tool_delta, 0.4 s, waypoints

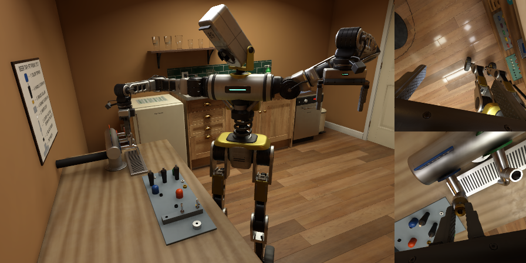R -373 406 1183, 0 100 0, -12 0 99, 18. L 453 218 784, 0 100 0, -94 0 33, 110. Base. Camera 641, -2 34 94, 100 5 0

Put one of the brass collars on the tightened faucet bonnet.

R500500516500500500483 L500500500 B500500500
